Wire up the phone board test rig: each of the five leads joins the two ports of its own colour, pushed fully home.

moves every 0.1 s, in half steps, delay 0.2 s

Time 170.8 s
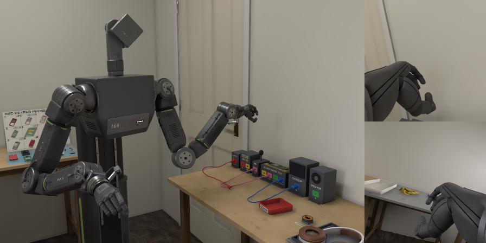C511 R464605471560575472522450416017t514518590i514560592m506537562r492534555l482533550e373607544 L595575659574565514466556424012t514478591i514443592m505463562r492466555l482467550e501610616

L513518370509554499500e470512613
L504524370508554501500e482502622
L493530370507554503500e488494607
L484534371507552505500e490494574
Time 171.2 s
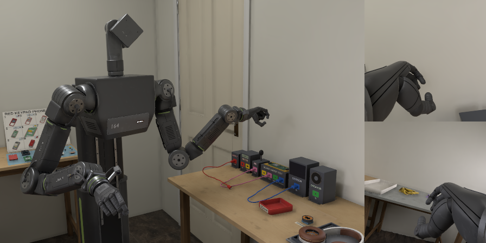C511 R464605471560575472522450416017t514518590i514560592m506537562r492534555l482533550e373607544 L600577635577564495445561443012t514478591i514443592m505463562r492466555l482467550e496612632

L473538373506552507500
L465540376504552506500
L456542382504550506500
L449544385503548508500
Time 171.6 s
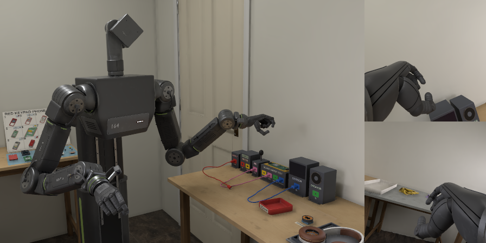C511 R464605471560575472522450416017t514518590i514560592m506537562r492534555l482533550e373607544 L597583611570567475429562466012t514478591i514443592m505463562r492466555l482467550e494611642

L440548390503548508500e488494532
L432550396501548509500e488494536
L425550402500548511500e488492536
L418550407500546511500e489494532
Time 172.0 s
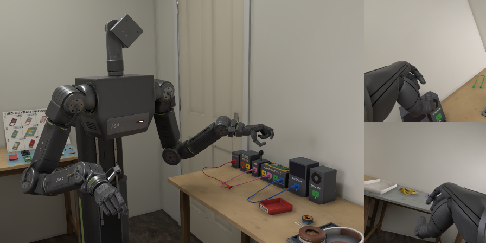C511 R464605471560575472522450416017t514518590i514560592m506537562r492534555l482533550e373607544 L587591590557571458420559490012t514478591i514443592m505463562r492466555l482467550e491611646

L413548414499544513500e492492531
L412548422497542512500e492492531
L419540438497536512500e495492528
L431534451498530510500
